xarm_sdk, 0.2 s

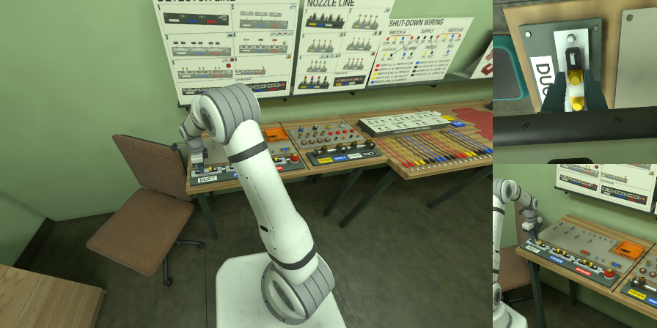R 570 272 34, 1 0 -100, 100 5 1, 22. Camera 3 138 627, 69 -11 -72, -15 -99 0
arm.set_servo_cartesian([570.2, 272.0, 34.1, 179.7, -0.3, 92.9])
arm.set_gripper_position(169)

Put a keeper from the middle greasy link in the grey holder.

arm.set_servo_cartesian([570.2, 271.1, 42.9, 179.7, -0.2, 92.9])
